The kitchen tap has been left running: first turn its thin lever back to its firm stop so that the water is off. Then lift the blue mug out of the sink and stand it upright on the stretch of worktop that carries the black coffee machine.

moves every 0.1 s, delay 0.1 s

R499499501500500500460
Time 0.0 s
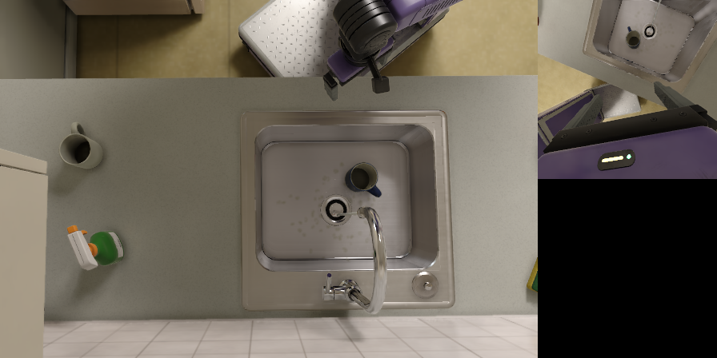C585 R544743323515599497419510443110e604689372

R497500497499501501460
R493501490496501501460
R487502481493502503460
R482504471490504504460e497510488
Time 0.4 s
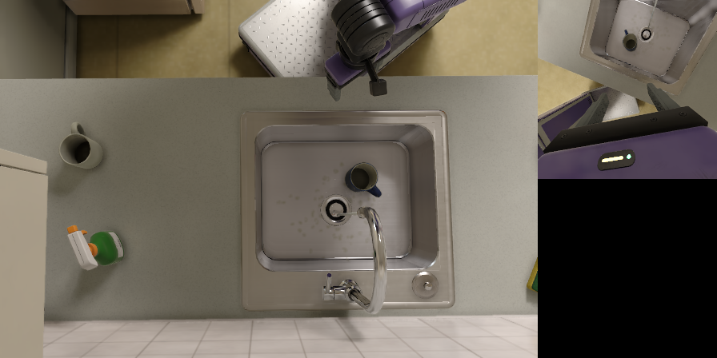C585 R541744319512599492417505444064e603691369

R478506463488505505460e496513485
R475506460486506506460e495516484
R474506458485506506476e496518485
R474506458485506506500e495518485
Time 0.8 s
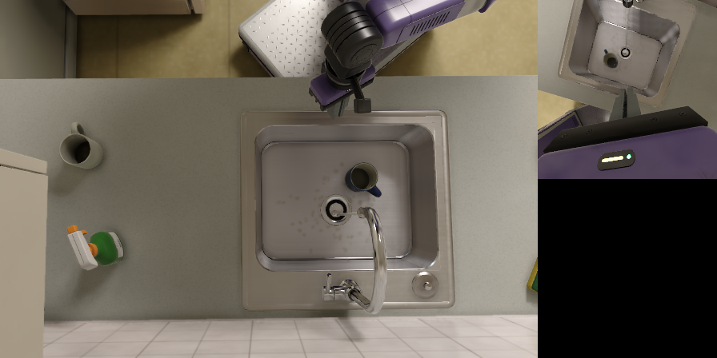C585 R530747301502596473413488452000e601697362

R474506458485506506500e496521486
R473506458485506507500e495523486
R474505460486506507500
R477504464486505506500
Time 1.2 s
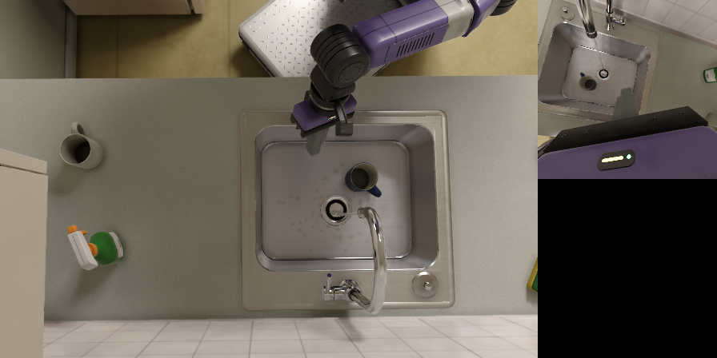C585 R518751283489588454412470464000e598706356

R482503471489504504500
R487501480492503503500
R492500490
R497499497498500501500
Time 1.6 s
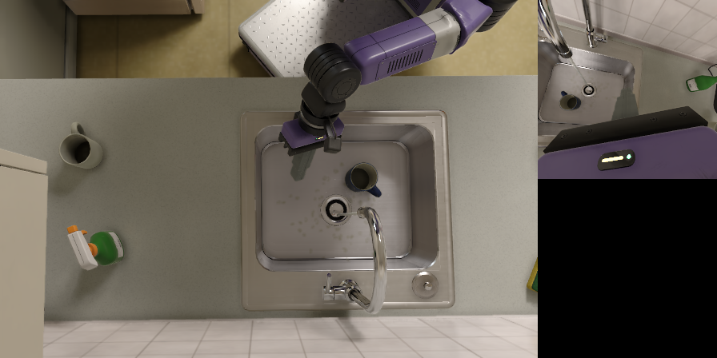C585 R513752274483582445412463471000e597712353

hold
hold
hold
hold
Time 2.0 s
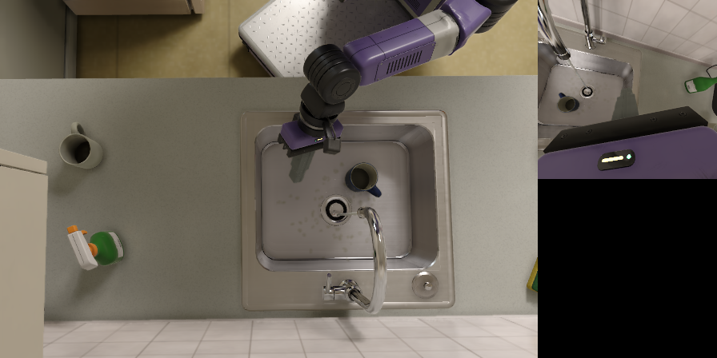C585 R512752273483581444412462471000e597713353

R499498502
R499498503
hold
R499498502
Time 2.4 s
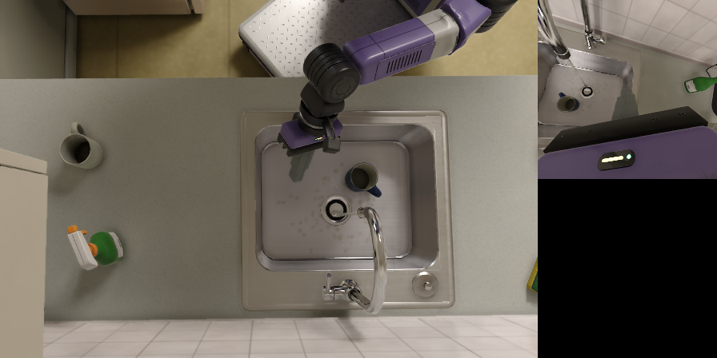C585 R512752274483581444412462471000e597713353

hold
hold
R502504494498500497500
R506511485497499494500
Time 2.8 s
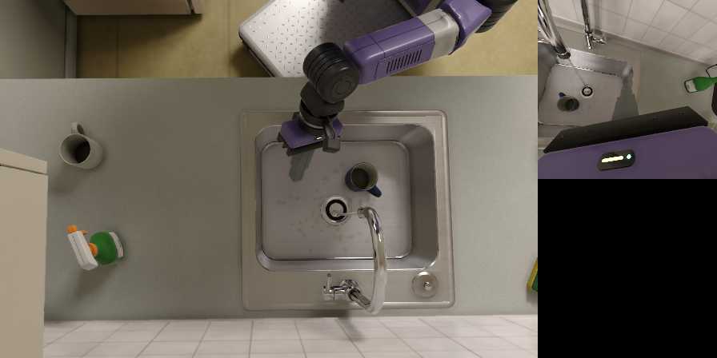C585 R512752273483581444412462471000e597713353

R510518475495498491500e492500490
R514524466492497488500
R515528461491496485500
R515530460491496485500
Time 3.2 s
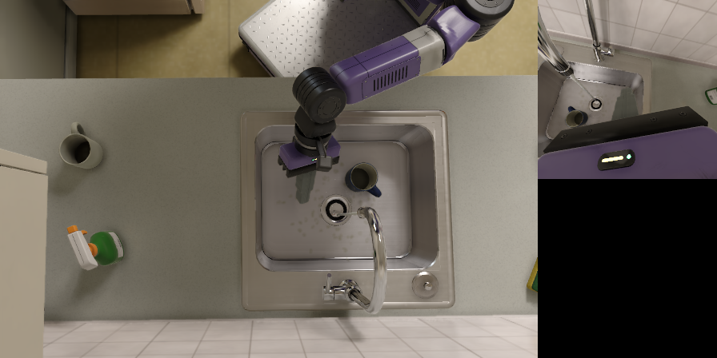C585 R517762260497577437408473471000e593714348

R516529460491496485500
R517529460491496485500
R516527460491497485500
R516525461492497487500e479528485
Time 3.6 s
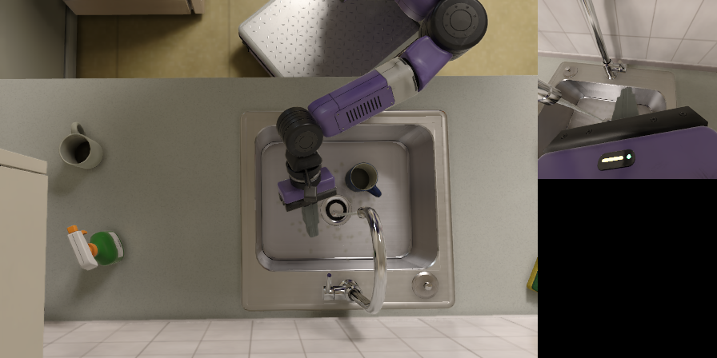C585 R524775242517567428406490468000e584719340

R517520464494498490500e482529489
R516515468496499494500
R512506474497499497500
R506502480
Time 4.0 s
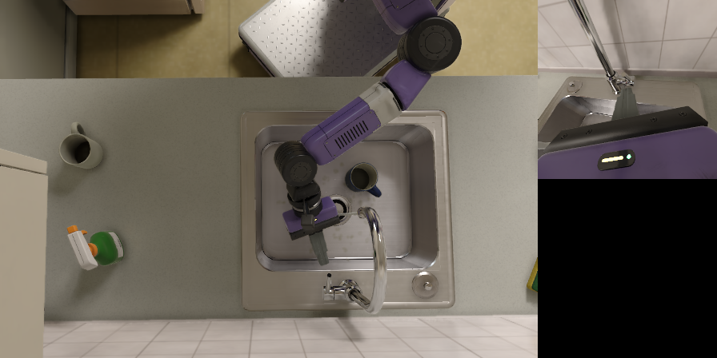C585 R530784226527559424406500466000e576729335

R503497483499500499500
R501495485
R500493487e493503496
R501492485e493509497
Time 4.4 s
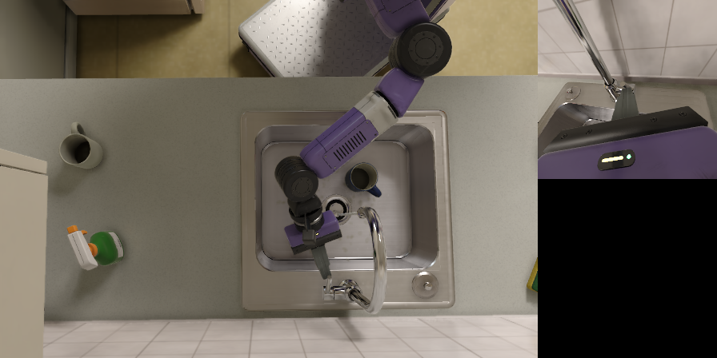C585 R531783219528558423406500466000e571730332

R501493485e492509497
R501494485e491504496
R501495486e491500495
R501496487e492498495
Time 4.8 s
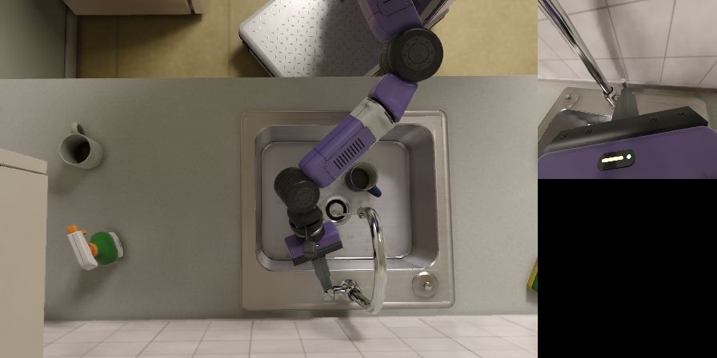C585 R531781213528558423406500466000e568732330

R501497492
hold
hold
hold
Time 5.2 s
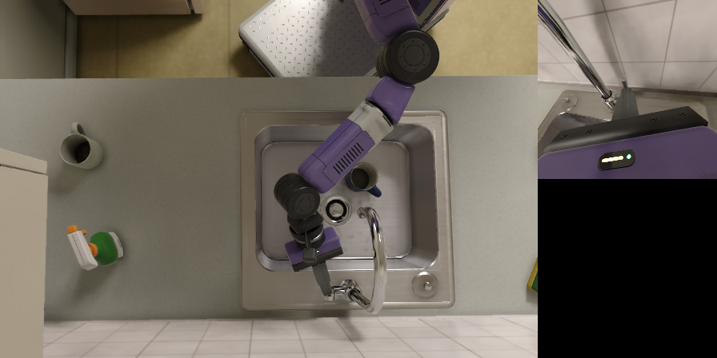C585 R531781211528558423406500466000e566731329

R501498498
R501498497
R501498496
R501498496
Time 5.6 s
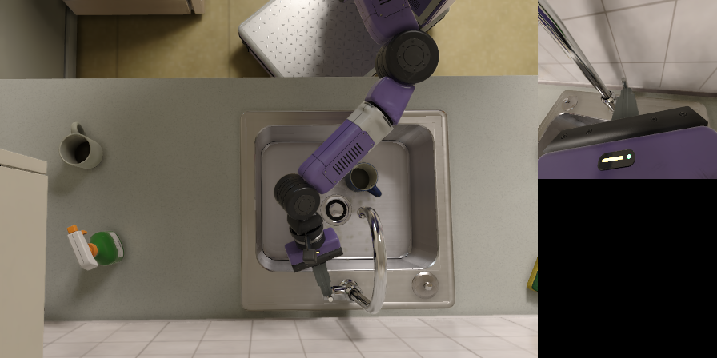C585 R531781210528558423406500466000e565731329

R501498496
R501498495
R501498494
R500499501500500500500
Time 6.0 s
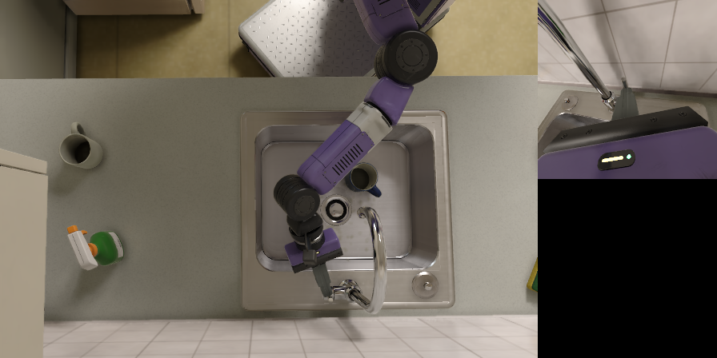C585 R531781210528558424406500465000e565731329

hold
R501499500
hold
hold
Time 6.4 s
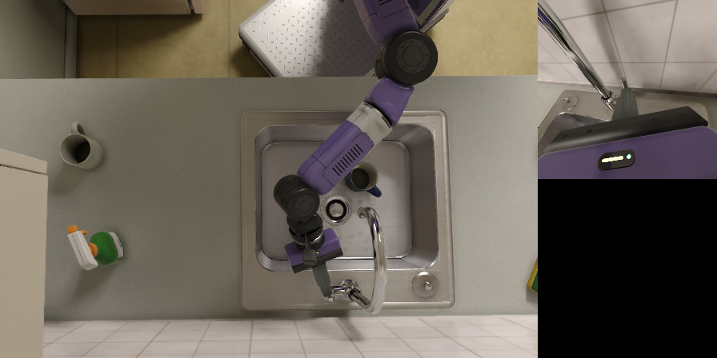C585 R531781210528558424406500465000e565731329

hold
R498498508499501500540
R494498518500501500540
R488501531502500501540
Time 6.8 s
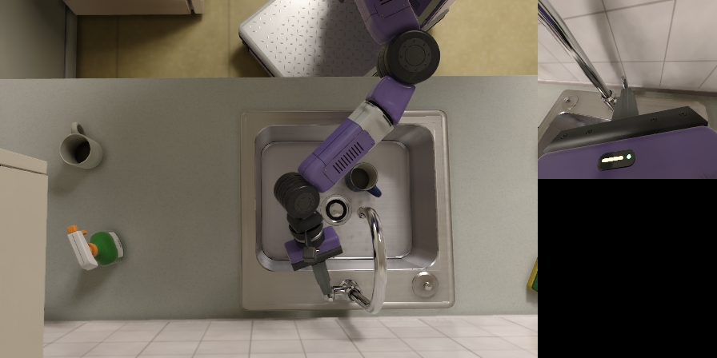C585 R531781213528558423406500466000e566732329

R485504540503500502540
R487513544505501502540
R493523545507501502540
R502529543508500502540
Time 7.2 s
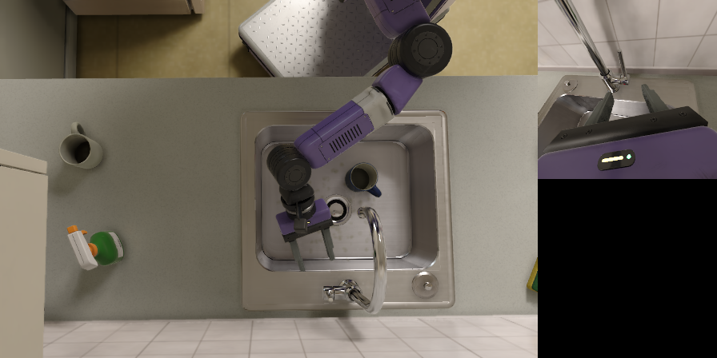C585 R526786230526563426406500467070e573734333

R512531541508500502500
R520530539507501503500e526511524
R525527538506501503500e529508528
R528524537506500502500
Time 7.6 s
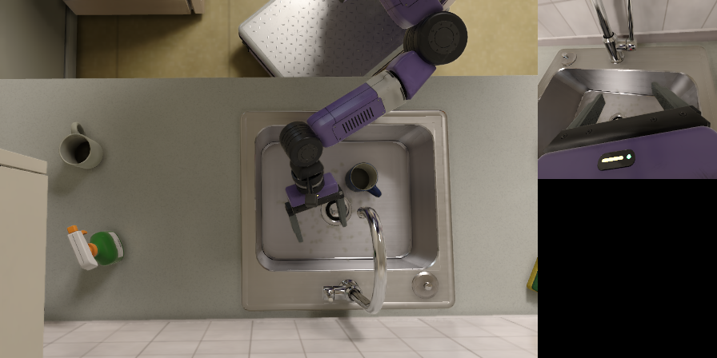C585 R532799247523571433405500468100e583739342

R529524537507500502500
R530524536507501502500
R530523536506501502500
R531522536505500502500
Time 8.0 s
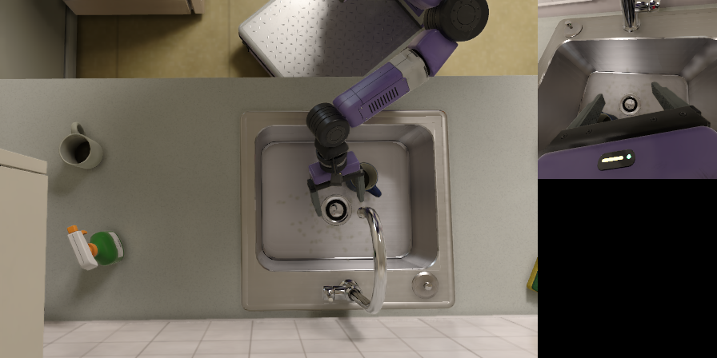C585 R547812264520578441405500469100e598743359

R531521535505500502500
R530520533506501502500
R528518530505501502500
R521513523504500501500
